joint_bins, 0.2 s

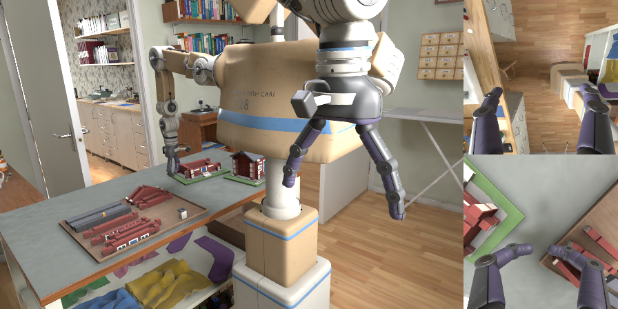R joints 9 106 -99 110 1 -4 52, 13 -583 69, 1 -1 -100, 81 58 0, 21, tips 0 -19 130, 0 18 131. L joints 127 -13 110 84 84 37 -67, 408 391 398, 0 0 -100, 0 -100 0, 126, tips 0 75 146, 0 -74 147. Torso joints 629. Base. Camera 769 570 575, -67 -68 -30, -70 71 -5

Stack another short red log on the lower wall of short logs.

131 121 163 139 91 111 86 43 128 128 128 128 128 128 128 128 128 128 128 128 128 255 128 128 128 128 128 128 128 128 128 128
